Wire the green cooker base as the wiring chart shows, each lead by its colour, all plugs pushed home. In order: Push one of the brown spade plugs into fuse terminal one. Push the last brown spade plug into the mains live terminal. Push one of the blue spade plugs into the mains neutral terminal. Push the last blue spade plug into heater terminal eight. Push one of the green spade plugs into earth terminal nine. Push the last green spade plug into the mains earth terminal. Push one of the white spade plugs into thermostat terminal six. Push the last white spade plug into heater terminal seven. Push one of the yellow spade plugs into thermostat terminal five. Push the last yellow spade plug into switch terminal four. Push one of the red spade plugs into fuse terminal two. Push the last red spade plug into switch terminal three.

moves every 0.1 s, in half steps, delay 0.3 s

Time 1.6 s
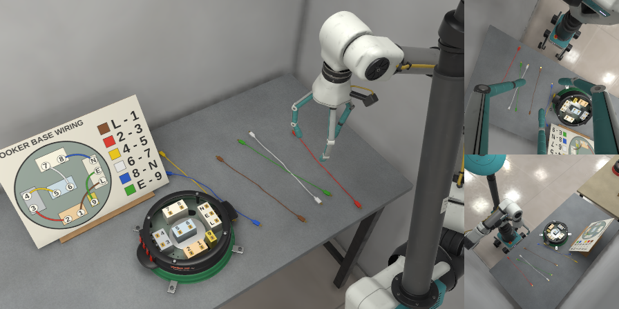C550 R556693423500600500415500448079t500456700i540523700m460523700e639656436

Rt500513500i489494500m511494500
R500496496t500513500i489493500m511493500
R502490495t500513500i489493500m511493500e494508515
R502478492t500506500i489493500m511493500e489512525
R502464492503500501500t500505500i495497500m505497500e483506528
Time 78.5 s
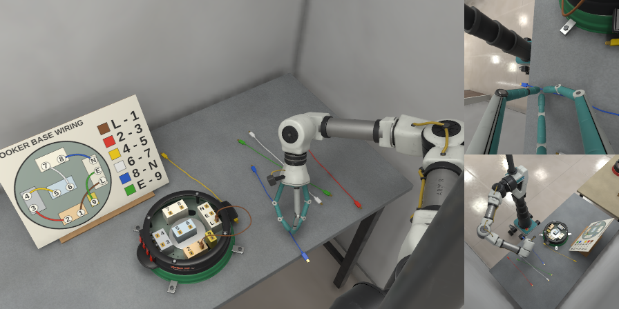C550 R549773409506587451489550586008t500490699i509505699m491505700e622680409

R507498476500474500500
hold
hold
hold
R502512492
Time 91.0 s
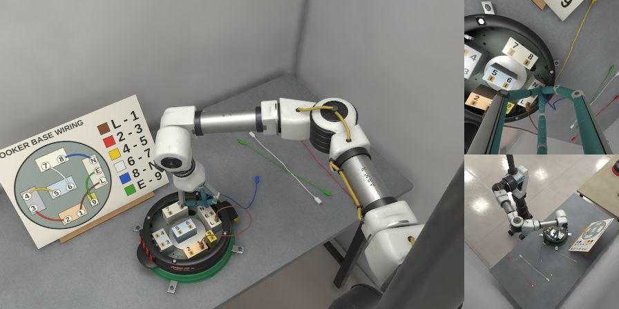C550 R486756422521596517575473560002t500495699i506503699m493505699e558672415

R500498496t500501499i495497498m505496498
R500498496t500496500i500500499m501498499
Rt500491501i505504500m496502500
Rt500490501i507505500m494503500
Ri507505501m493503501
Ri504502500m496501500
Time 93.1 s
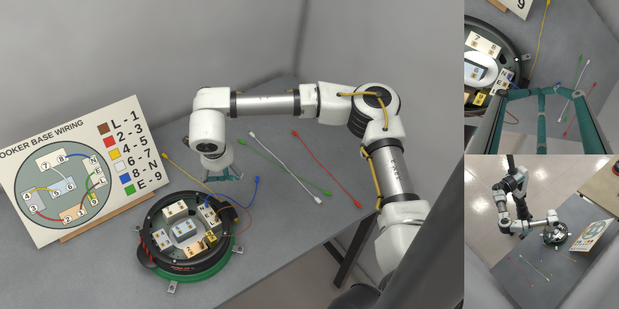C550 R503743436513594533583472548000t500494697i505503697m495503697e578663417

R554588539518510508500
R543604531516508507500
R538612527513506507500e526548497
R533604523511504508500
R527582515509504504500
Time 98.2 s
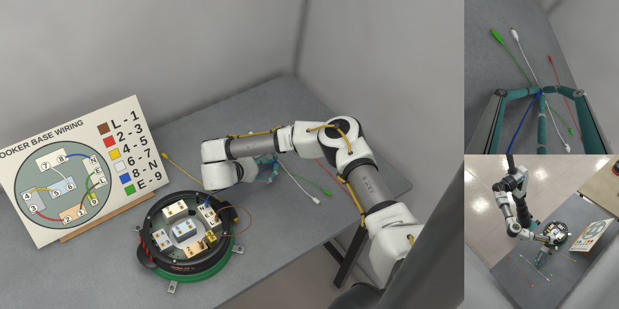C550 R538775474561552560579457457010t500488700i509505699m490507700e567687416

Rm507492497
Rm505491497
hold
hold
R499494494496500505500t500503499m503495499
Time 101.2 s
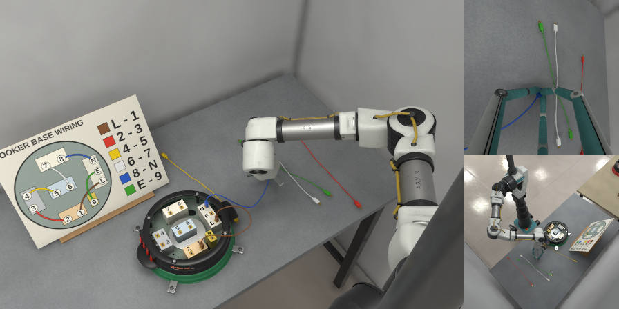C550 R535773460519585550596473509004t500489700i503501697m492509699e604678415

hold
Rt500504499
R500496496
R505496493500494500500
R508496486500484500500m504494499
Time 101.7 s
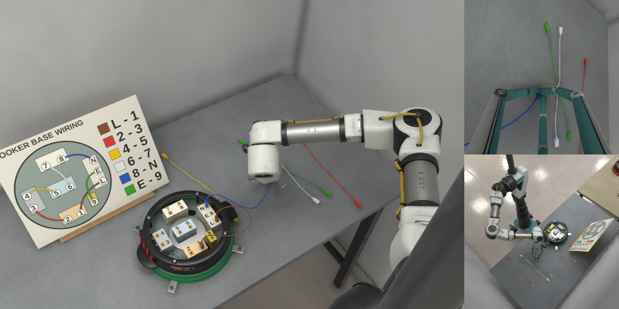C550 R535773459516585551595474515004t500489699i503501697m492509699e606678415

R517498477500468500500
R524498468500456500500
R530498463500446500500t500505499m505494498e589486466
R529496461500444500500e595488461
R523496467500454500500
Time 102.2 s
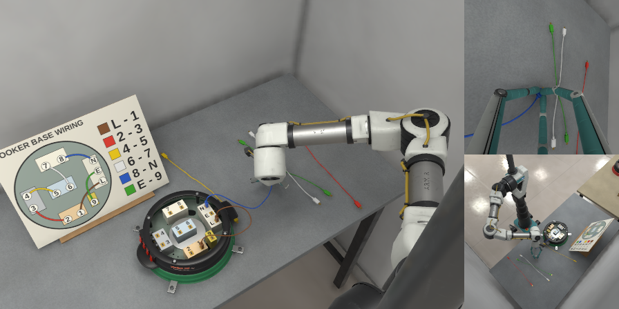C550 R536773457510585552593474525004t500489699i503501697m492509700e610677413

R516496475500466500500
R507496484500480500500m505493497
hold
R500498496
Ri499501500
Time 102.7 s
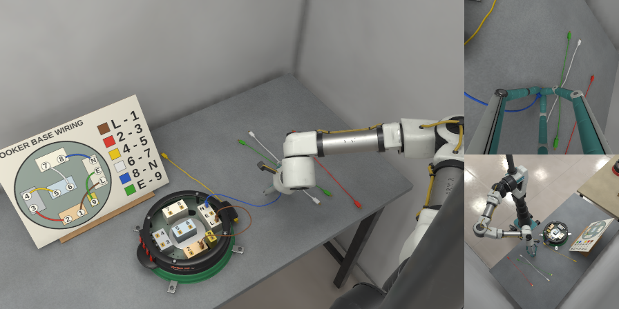C550 R540773451493585553580473554004t500489699i503501697m492509700e626675407

hold
Rt500506498
R503498496500496500500
R508498493500490500500
R516496488500478500500
R530496483500466500500
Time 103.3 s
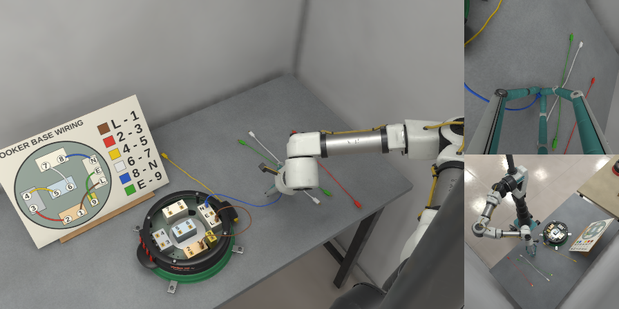C550 R540773450492585552578473556004t500489700i502502697m493509700e628675406

R537496479500454500500i500499500
R542498477500448500500
R537498479501450502500
R528496484501460502500t500506498m505492497
R519496489501474502500
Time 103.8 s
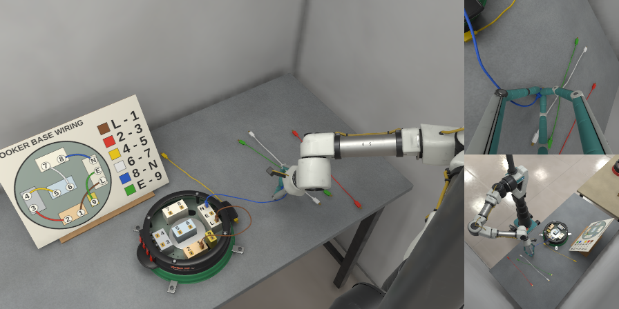C550 R543773449485585551570473566004t500489699i502502697m492509700e637676400

hold
hold
hold
hold
R518506495
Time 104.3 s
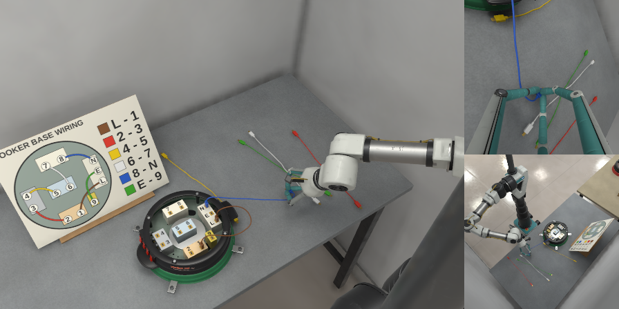C550 R549773445470585544548473583004t500489699i503501697m493508699e649677390

R538512490500498500500i499500500m505492497
R554518486
R555518488500498500500
R539520492t500507497
R520522498
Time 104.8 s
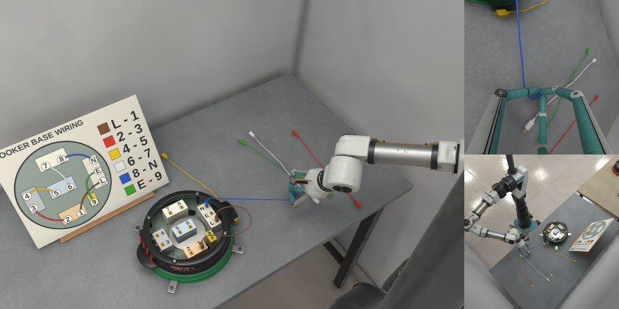C550 R552774444470585544547474584004t500489699i502501697m492508699e651677388

R507520501m507495497
R500516500t500509497i501500500
R485510494499514498500t500510497
R471508489499528498500t500505498i503502502m503495499
R469504490499540498500t500506498i497499500m505494498e448496554
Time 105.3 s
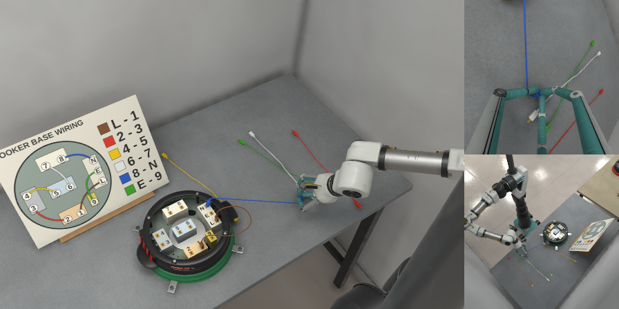C550 R558778443469585543547474584004t500488699i502501697m492507699e655678383

R476502493502546499500t500504499i495497499e445496554
R484500493502548499500e449496549
R490500494501548502500t500503499e445498545
R490502494500548500500e445502545
R491502496500548500500e444504543
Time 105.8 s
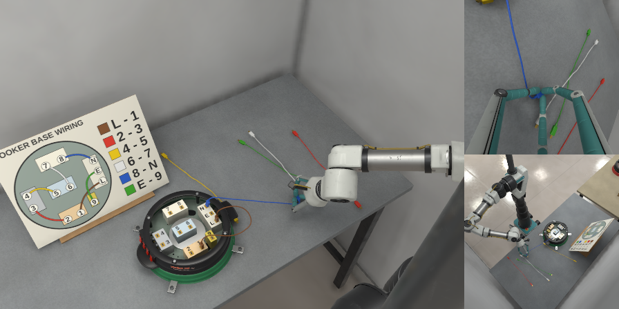C550 R555779443480585549564474572006t500490699i505503699m490509699e649678390

R491502496500548500500e443506541
R492502498500548500500
R492502498500548500500
R494502497499548498500
R494502497499548498500
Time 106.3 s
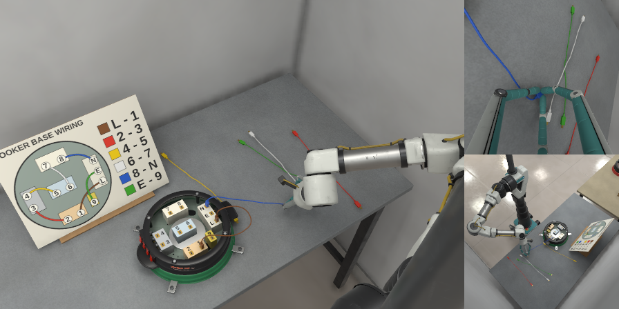C550 R555779443497585553585474546006t500490699i505501699m491509699e638678400

R494502497499550498500
R495502498500550500500i493500498m504493498
R495502498500548500500
R495502498500548500500
R495502498500548500500e447508520
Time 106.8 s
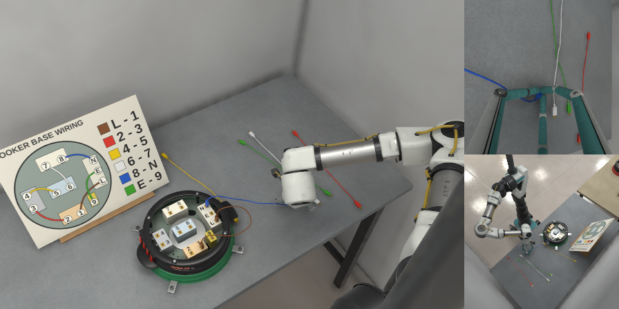C550 R555779443515585551595474515006t500490699i505500699m492509699e625679407

R495502498499550498500
R496502497499550498500
R497502499500548500500
R497502499500548500500
R497502499500548500500
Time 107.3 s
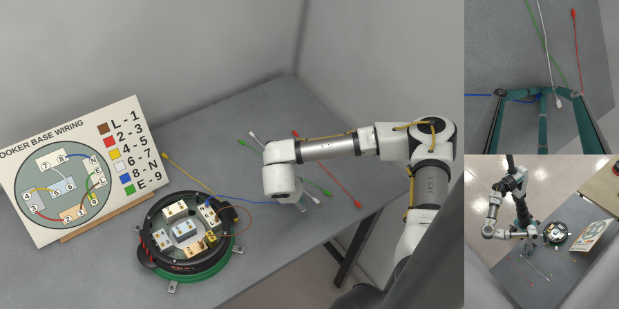C550 R555779443531585543595474483005t500489699i505501698m492508699e614681412

R497502499500548500500i495499499m503492498
R497502499500548500500
R497502499500548500500
R497502499500548500500
R497502499501546497500
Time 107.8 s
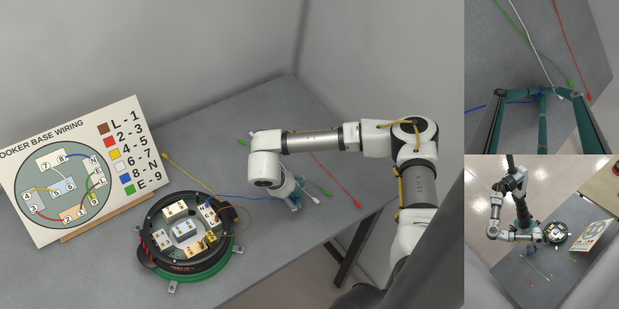C550 R555779443544585530584474452005t500489699i504501698m492508699e606683414

R499504498503534489500
R498504497506520478500
R497504495508508470500i497498499e423502511
R497504495510502465500e412492510
R497502495512500464500e404486508
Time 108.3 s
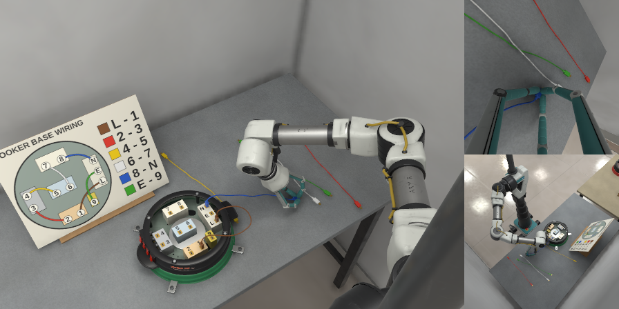C550 R555779443553583516565472429005t500489699i504501698m491508699e600686415

R496500497511500466500e408490503
R496498497507500476500
R496496497504500486500
Ri500498500
hold
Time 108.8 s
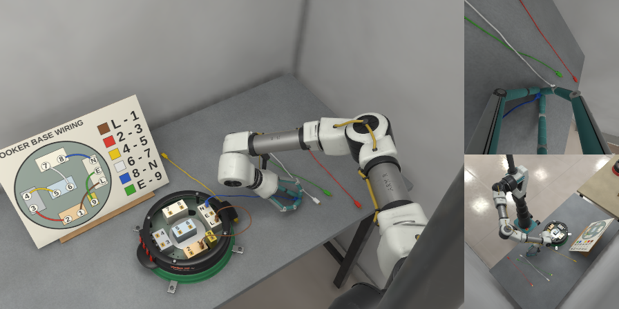C550 R556779442571567520556463426004t500489699i503501698m491507699e583685417

hold
R501500497t500507498i499498499m505493497
R501502497t500505499m504495498
R501504497t500502500i500499500m501498500
Rt500499500i501501500m499500500
Rt500498500i502501500m499500500
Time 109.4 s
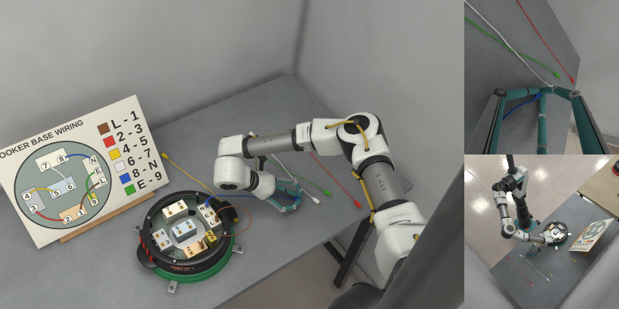C550 R556779442574564521554461426005t500489699i503500698m491507699e578685417

Rt500497500i502502500m499500499
Rt500496500i503502500m498500499
Rt500491501i506504501m495502500
Rt500488501i511507501m492502500
Rt500486502i509507501m492502501
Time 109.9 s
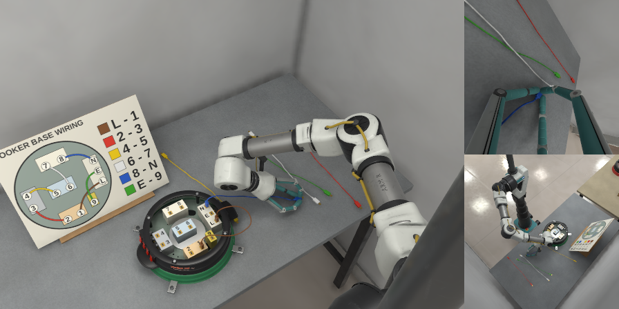C550 R556779443574564521554462425007t500489698i505500698m489509700e578685417

Rt500486502m492501500
R499500498t500487503i502502500m493501501
R499492498t500493503i501501500m496499501e497490502
R496484497499500503500t500502500i491495497m506495498e504480503
R489476497496500514500t500517495i475486490m524486491e518470504
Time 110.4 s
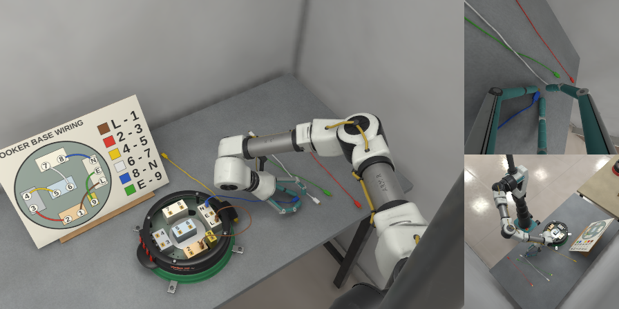C550 R556779442574564521554462425024t500483698i516509699m484511699e578685417

R482470492491500525500t500532487i461478480m539478481e545468502
R475464491490500535500t500527489i471483484m532482484
R475468489489500538500t500490504i513509505m489508505
R480476493493500529500t500489505
hold
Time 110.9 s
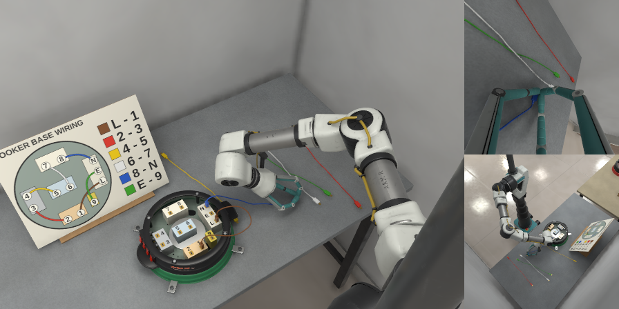C550 R554776442570569520557464426000t500492695i503500694m495501694e580681418

Rm495503502
hold
Rt500501500
R501498493500492500500t500505500i496498500m505498500
R499500487499482503500
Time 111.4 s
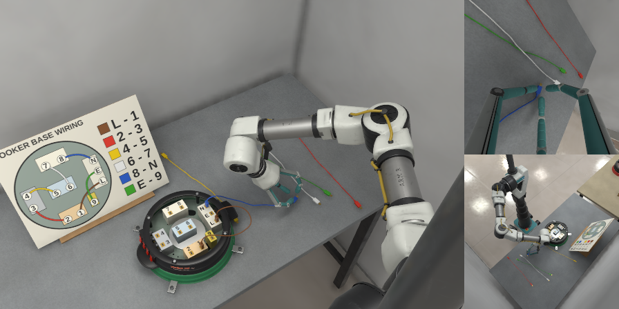C550 R550773441556581516563471428022t500482700i515509699m484509699e590677417

R501500481498472505500t500505500m505497500
R501500477497468506500t500503500i496498500m503498500
R502500478495466507500t500505498i494496498m507496497
R502500478495466507500t500514494i483490493m518490492
R501500481497472506500t500502500i499499500m502499500
